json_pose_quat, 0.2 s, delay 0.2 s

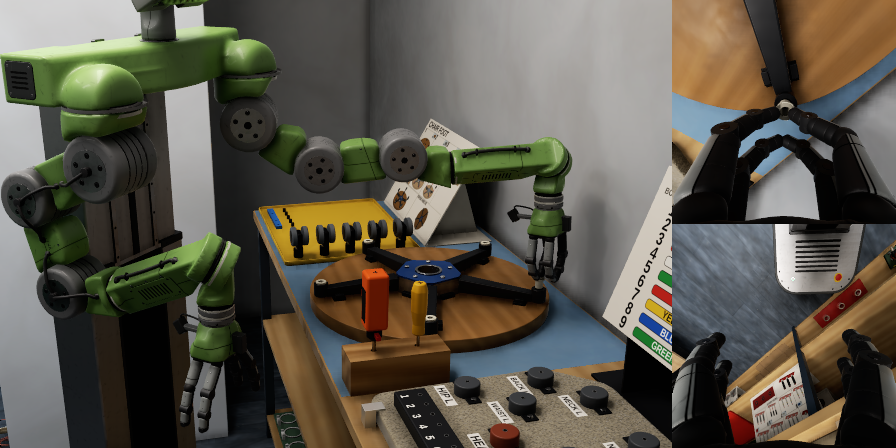R 267 -180 52, 0 0 -100, 0 100 0, 126, tips 18 -74 147, 18 74 147, -18 74 147, -18 -74 147. L 625 508 104, 6 -3 -100, 15 99 -2, 8, tips 18 12 146, 18 -12 146, -18 -6 146, -18 4 146. Base. Camera 1048 -1172 782, -46 83 -32, 87 49 -1
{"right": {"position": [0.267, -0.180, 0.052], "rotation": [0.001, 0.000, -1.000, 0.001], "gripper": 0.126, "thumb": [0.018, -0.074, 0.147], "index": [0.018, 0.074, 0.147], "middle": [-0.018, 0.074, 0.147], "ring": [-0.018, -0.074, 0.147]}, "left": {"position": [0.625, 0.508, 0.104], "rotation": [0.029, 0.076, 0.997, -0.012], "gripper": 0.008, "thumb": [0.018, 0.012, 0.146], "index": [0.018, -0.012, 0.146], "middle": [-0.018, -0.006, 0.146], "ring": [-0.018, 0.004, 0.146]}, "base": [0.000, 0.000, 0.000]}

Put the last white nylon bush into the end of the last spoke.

{"right": {"position": [0.266, -0.180, 0.053]}, "left": {"position": [0.625, 0.509, 0.100], "gripper": 0.000, "thumb": [0.018, 0.000, 0.141], "index": [0.018, 0.005, 0.138], "middle": [-0.018, 0.012, 0.137], "ring": [-0.018, -0.014, 0.137]}}
